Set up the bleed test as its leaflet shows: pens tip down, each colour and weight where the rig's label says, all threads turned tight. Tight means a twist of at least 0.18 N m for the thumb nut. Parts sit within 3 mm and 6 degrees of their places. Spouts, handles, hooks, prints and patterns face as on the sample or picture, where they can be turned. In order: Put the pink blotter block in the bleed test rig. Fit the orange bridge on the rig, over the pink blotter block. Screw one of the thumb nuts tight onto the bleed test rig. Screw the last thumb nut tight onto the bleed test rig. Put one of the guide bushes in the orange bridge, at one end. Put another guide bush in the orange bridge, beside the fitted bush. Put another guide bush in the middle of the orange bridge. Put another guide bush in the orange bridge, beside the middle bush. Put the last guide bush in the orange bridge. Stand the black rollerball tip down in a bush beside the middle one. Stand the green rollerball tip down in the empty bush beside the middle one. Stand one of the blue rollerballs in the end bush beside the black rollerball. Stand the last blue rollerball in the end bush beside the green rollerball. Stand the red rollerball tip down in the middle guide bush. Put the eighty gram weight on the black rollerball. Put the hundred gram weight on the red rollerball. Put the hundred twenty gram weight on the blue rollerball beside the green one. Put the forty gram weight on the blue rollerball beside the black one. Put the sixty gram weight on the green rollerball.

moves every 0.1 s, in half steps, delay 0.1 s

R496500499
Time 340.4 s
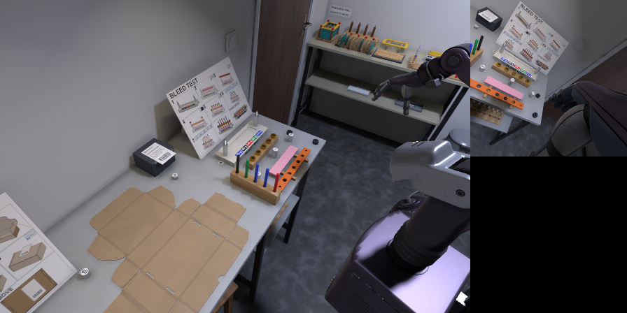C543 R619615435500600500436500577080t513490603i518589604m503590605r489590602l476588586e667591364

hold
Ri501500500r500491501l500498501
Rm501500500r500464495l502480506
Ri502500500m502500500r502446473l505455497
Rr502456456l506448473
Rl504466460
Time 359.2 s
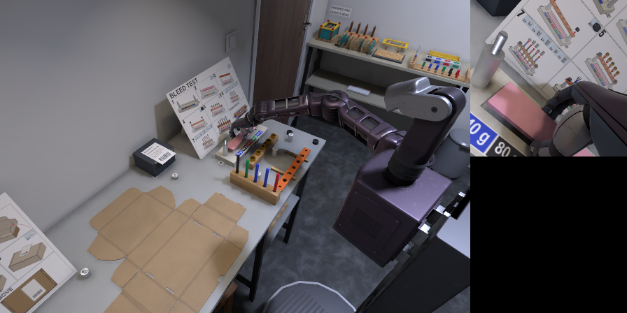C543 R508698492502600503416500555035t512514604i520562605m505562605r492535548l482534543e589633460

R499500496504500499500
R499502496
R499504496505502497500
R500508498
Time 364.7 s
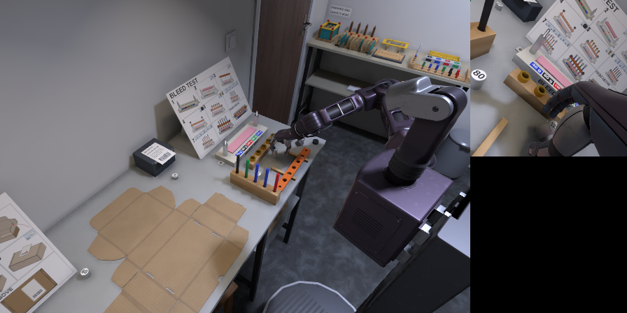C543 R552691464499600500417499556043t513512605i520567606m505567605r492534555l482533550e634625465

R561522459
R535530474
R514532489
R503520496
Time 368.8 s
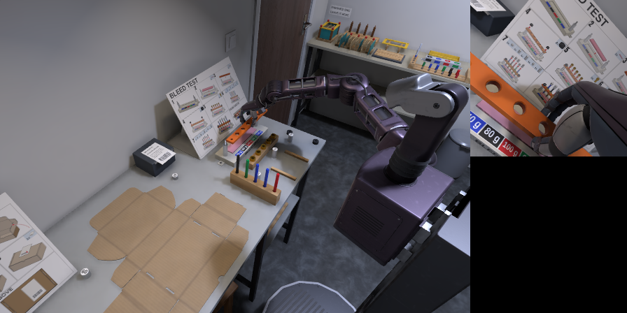C543 R516676493500600499417501555028t513518605i520558606m506559606r492534548l482534544e601619463

R479504516
R493512507
hold
hold
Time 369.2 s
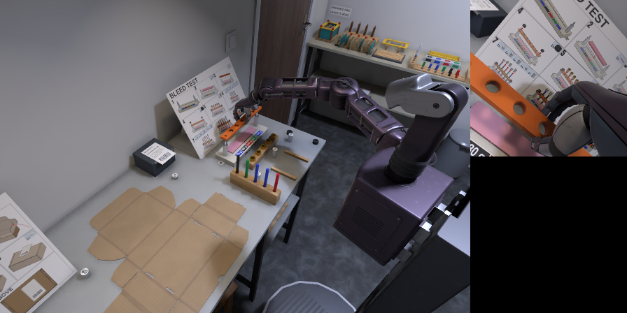C543 R511677497500600500417500555028t513518605i520558606m506559606r492534548l482534544e593622461

hold
R501500496
R501506496
R501508496
R501508496
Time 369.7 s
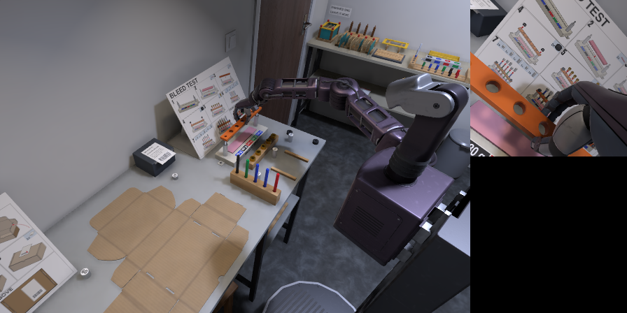C543 R511678497500600500417500555028t513518605i520558606m506559606r492534548l482534544e593622461

R501506496
R501506496
hold
hold
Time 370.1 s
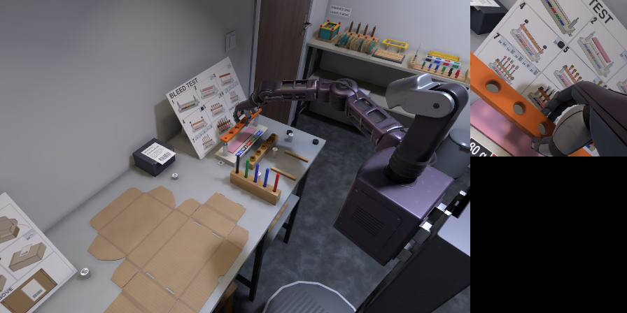C543 R512680497500600500417500555028t513518605i520558606m506559606r492534548l482534544e593623461

hold
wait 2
R498492498
R498488498
R499484496
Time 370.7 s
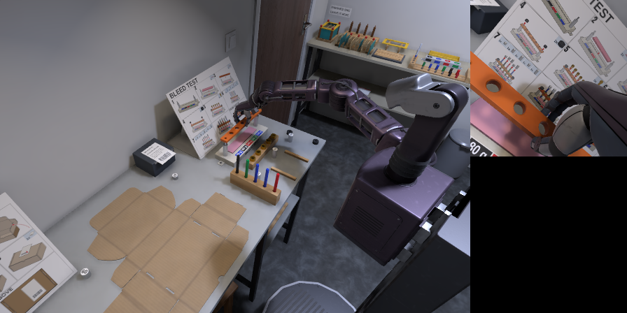C543 R512680497500600500417500555028t513518605i520558606m506559606r492534548l482534544e593623461

R501484496
hold
hold
R501496496
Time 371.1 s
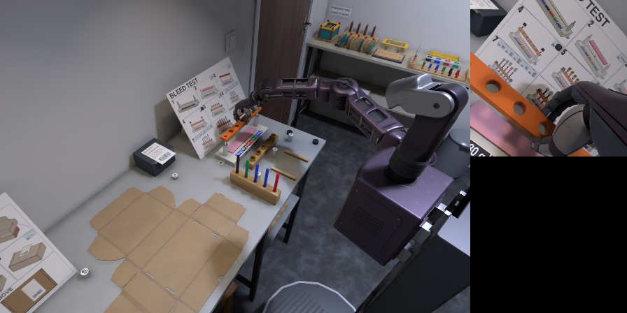C543 R511677497500600500417500555028t513518605i520558606m506559606r492534548l482534544e593622461

hold
hold
hold
R498502498500500498500
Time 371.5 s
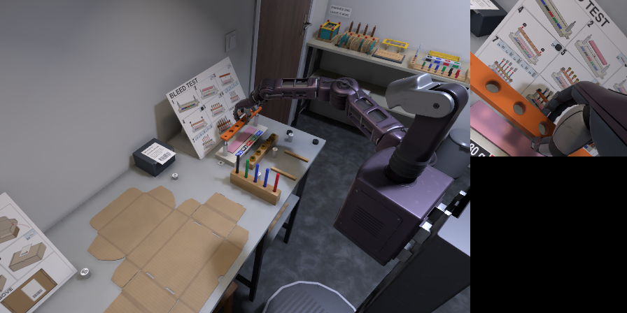C543 R512677497500600500417500555028t513518605i520558606m506559606r492534548l482534544e593622461

R498504498
R500508498
R500506498500502500500
R502506498
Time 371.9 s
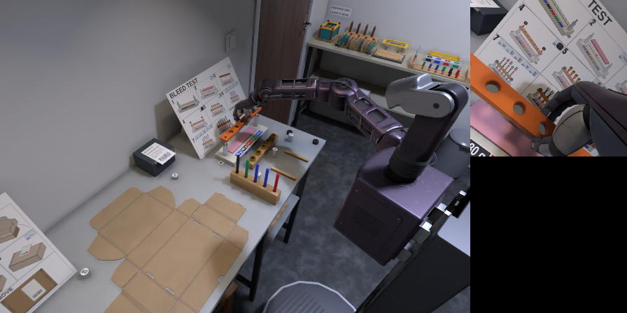C543 R511678497501600500417501555028t513518605i520558606m506559606r492534548l482534544e593623461

R501504496
R501502496
hold
hold
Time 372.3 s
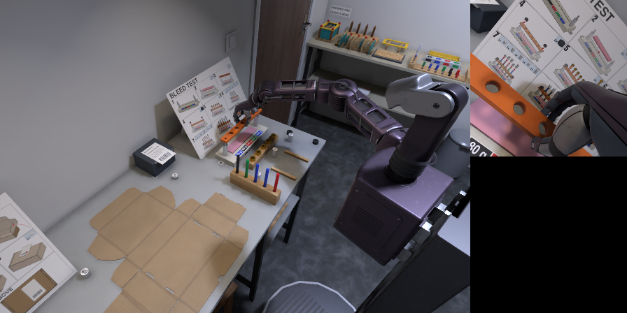C543 R512680497501600500417501556028t513518605i520558606m506559606r492534548l482534544e593624461

R499504496
R499512496
R500518498
R500518498
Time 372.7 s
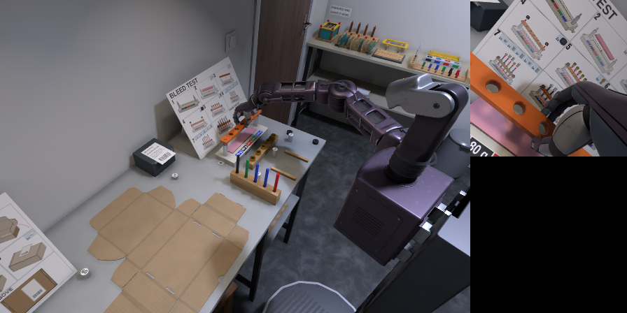C543 R511682497501600500417501556028t513518605i520558606m506559606r492534548l482534544e592624461

R499516496
R499512494t500508498i500496499m499497498r500501499l500501499
Rt500503500i500499500m500499500r500501500l500500499
Rt500499500i500501500m500501500r500499500l500500501
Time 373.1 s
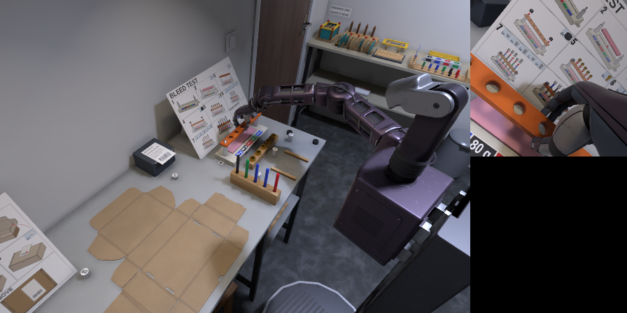C543 R511685497501600500417501556028t513518605i520559606m505559605r492535547l482535543e592626461

Rt500497500i500503500m500503500r500499500l500499501
Rt500495500i500505500m500505500
Rt500493500i500508500m500508500r500500503l501499502
Rt500496500m500506500l501498503
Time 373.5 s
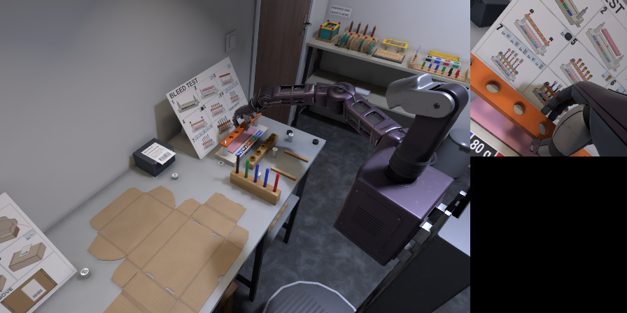C543 R511685497501600500417501556036t513514605i520563606m505563605r492534548l481534544e592626461

Ri500503500m500503500r500500506l501499504
Rl500500503
Rl500500502
Rr500500502
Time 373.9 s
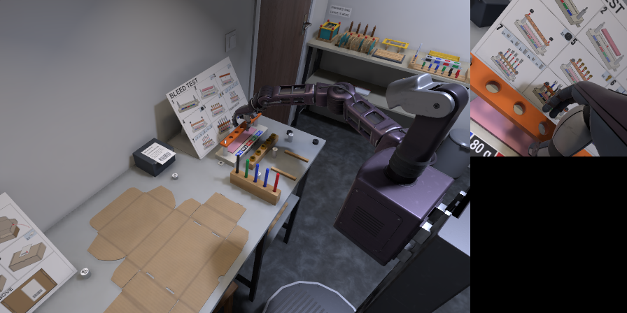C543 R511685497501600500417501556043t513511605i520567606m505567606r492534554l482533548e592626461

Rl500500501
Rl500500501
Rr500500501l500500501
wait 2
R498486498
R501474496
R509464496
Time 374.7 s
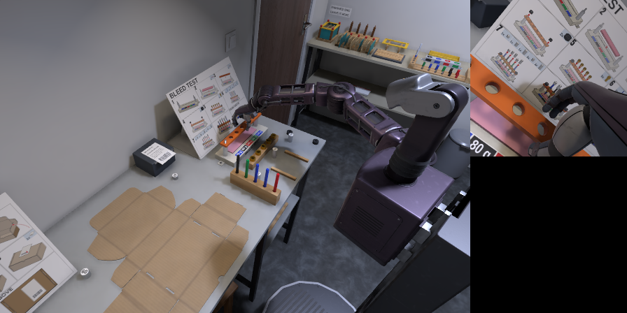C543 R511684497501600500417501556043t513511605i520567606m505567606r492534555l482533550e592626461

R523464496500502500500t500501500i500499500m500499500
R551478498500504500500t500506499i500497499m500497499r500500499e550468514
R578496495500506500500t500504500m500496500r499500500e576472519
R597508494500508500500t500505499i500497499m500497499
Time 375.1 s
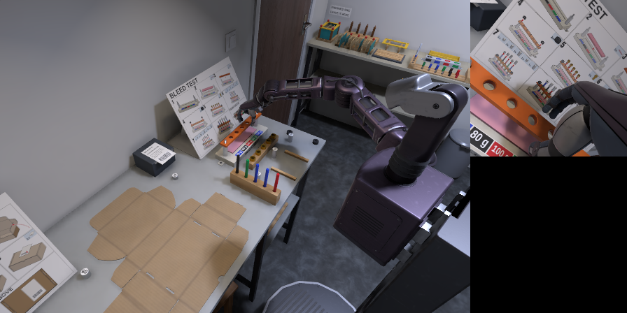C543 R518679497501600500418501557039t513514604i520565605m505566605r492534555l482533550e598621463

R607510494500508500500t500499500i500501500m500501500
R609510492500510500500t500499500i500500501m500499500
R609512492500510500500t500499500m500500501r501500500
R607512492500508500500i500499500m500499500
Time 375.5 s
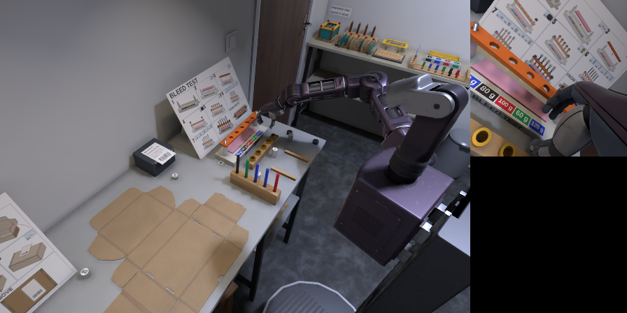C543 R540681496500600501422500563037t513515604i520565605m505564605r491534555l482533550e618618466

R609512494498508498500
R609512494498508498500
R609512494500510500500
R609512492500510500500
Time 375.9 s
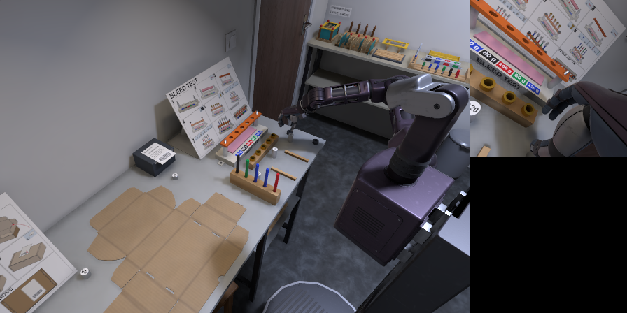C543 R562684495500600500426500567036t513515604i520564605m505563605r492534555l482533550e639620464

R609510494500510500500
R607512494500508500500
R605512494500508500500
R597512494498508498500
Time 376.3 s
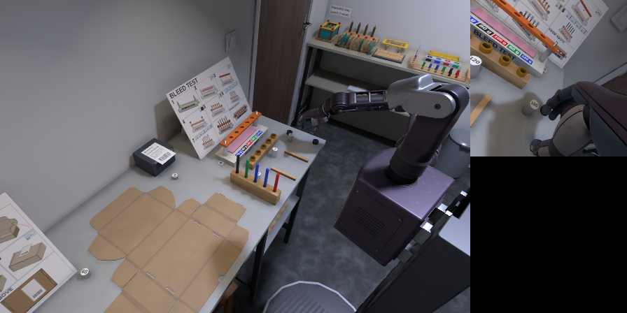C543 R584686495499600501430499572036t513515604i520564605m505563605r492534555l482533550e660625456

R582512495498506498500
R551518498500504498500
R525522499
R504516499
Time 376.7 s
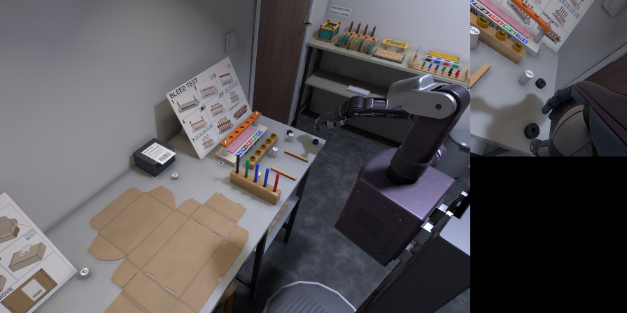C543 R599689494500600500433500574036t513515604i520564605m505563605r492534555l482533550e672630447

hold
R498500498
hold
hold
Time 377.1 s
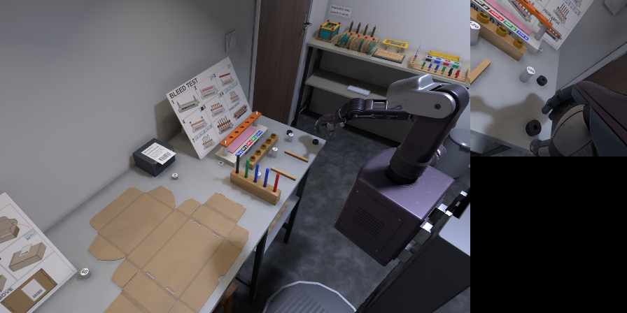C543 R599691494500600500433500574036t513515604i520564605m505563605r492534555l482533550e673631447

B503499500
B512495499
B520492499
B519492499
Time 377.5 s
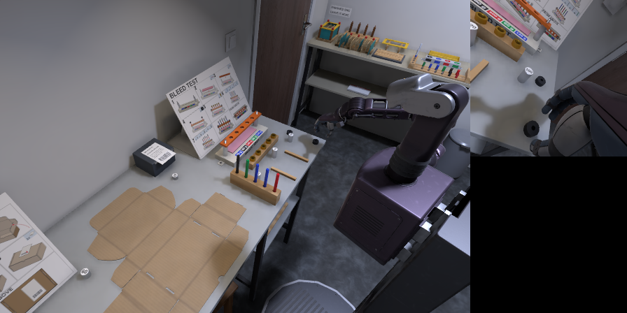C543 R599690496500600501433499575036t513515604i520564605m505563605r492534555l482533550e672631448

hold
hold
hold
hold
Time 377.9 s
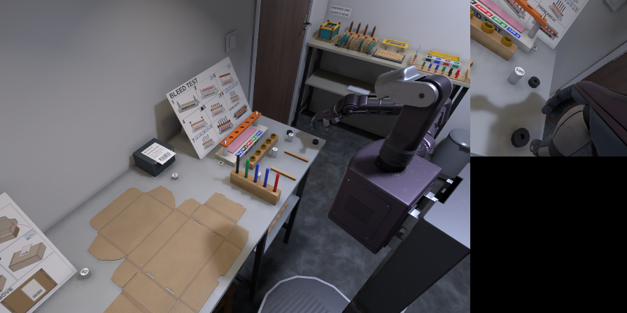C543 R597691501501600500433500575036t513515604i520564605m505563605r492534555l482533550e671631453

hold
hold
hold
hold
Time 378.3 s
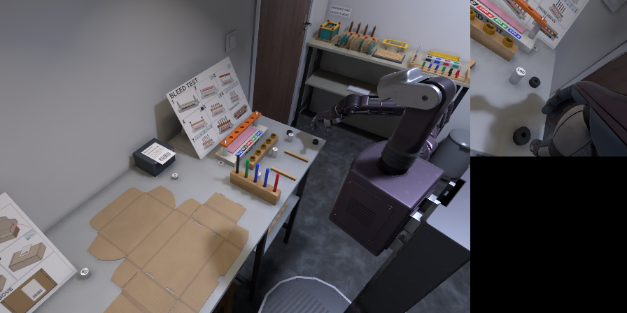C543 R597691501500600500433500575036t513515604i520564605m505563605r492534555l482533550e671631453

R499504496
R498514498
R498528500
R498536500
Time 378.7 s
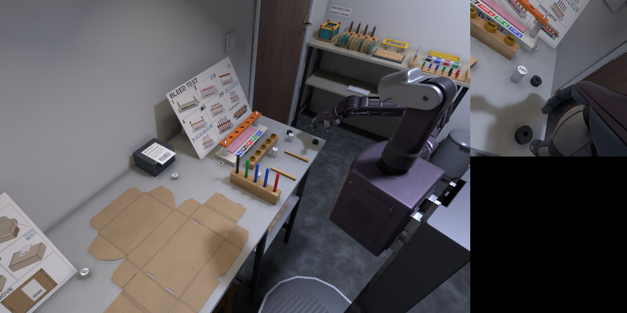C543 R597693501501600500433500575036t513515604i520564605m505563605r492534555l482533550e670631453

R498534500
R498522500
R498510498
hold
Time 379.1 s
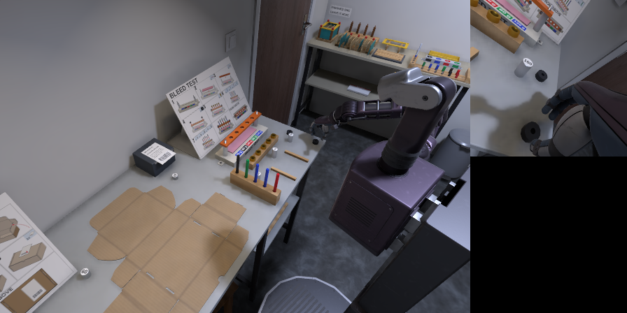C543 R597699501501600500433500575036t513515604i520564605m505563605r492534555l482533550e669631455

R498500498
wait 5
R496500499
hold
hold
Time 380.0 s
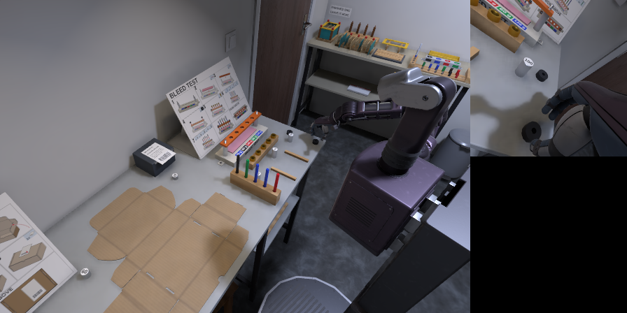C543 R597699501500600500433500575036t513515604i520564605m505563605r492534555l482533550e669631455

hold
R500512498
R500526498t500504500i500495500m500495500
R498534498
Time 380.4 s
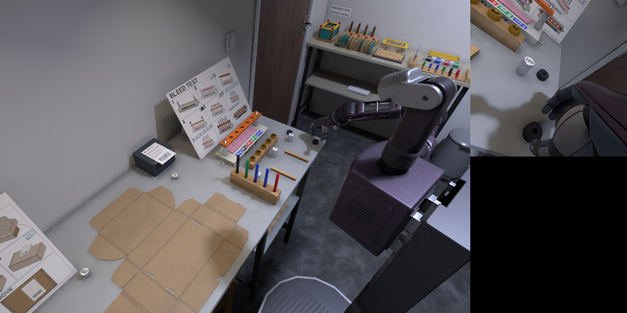C543 R597701501501600500433500575036t513515604i520564605m505563605r492534555l482533550e668631455

R498530500t500504500
R498520498t500504500i500495500m500495500
hold
R498500498t500503500i500495500m500495500
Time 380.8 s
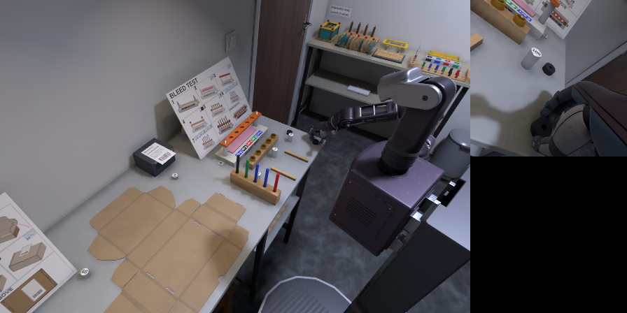C543 R597706501500600500433500575025t513520604i520557605m505557605r492534555l482533550e666632457

Rt500499500i500495500m500501500
Ri500499500m500499500
Rt500507499i499499499m500497499
Rt501514497i499497498m500494498r500500498l501501498
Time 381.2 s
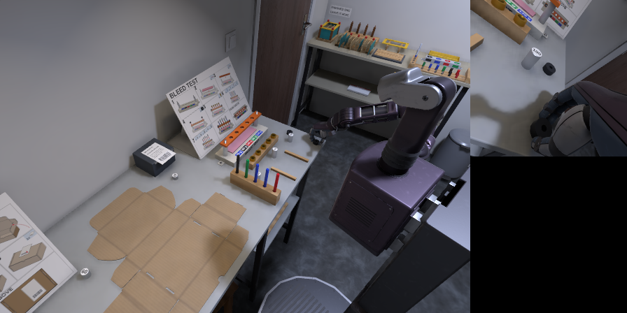C543 R597706501500600500433500575024t513518604i520555606m505556605r492534555l482533550e666632457

Rt501510498i499497499m500496499
Rt501509498i500496499m500495498r500500497
Rt501509498i499495499l500500498
Rt500510498r500500498
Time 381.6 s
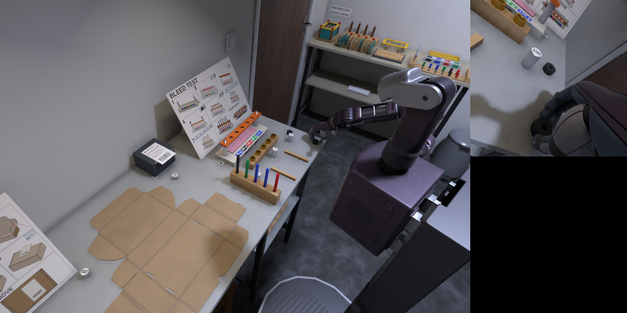C543 R597706501500600500433500575022t513521604i520555605m505556605r492534553l483534548e666632457

R498492498r500500498l500500498
R498480500t500511497r500500498l500500498
R485464503t501511497m499494498r500500498
R464452509r500500498l500501498
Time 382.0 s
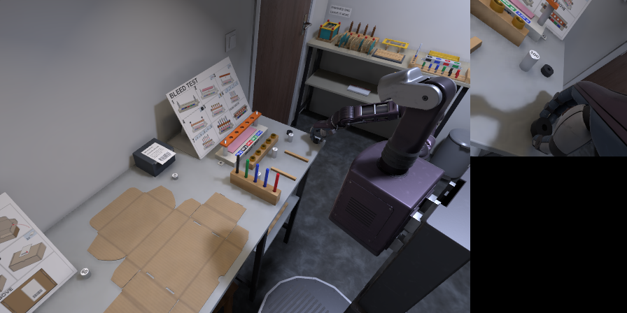C543 R597703501500600500434500575021t513521604i520555605m505556605r492534551l482533545e667632456

R435448518t501511497i500495499r500500498
R411452528m500494498
R396458531t501512497i499494498r499501499l500501499
R394460533
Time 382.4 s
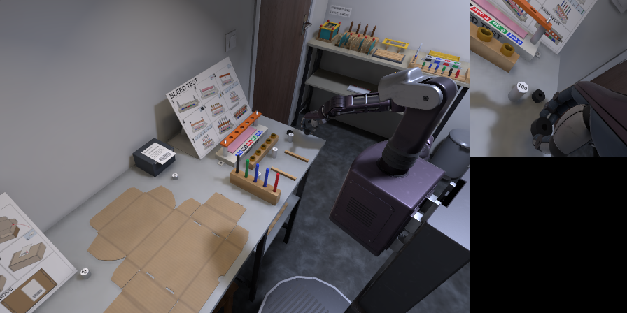C543 R583694506500600500433500575021t513521604i520555605m505556605r492534548l482534544e659629462

R396460531
R396458531m500493498r500501499
R396458531t501513496i499493498m500493497
R396460531r500501499
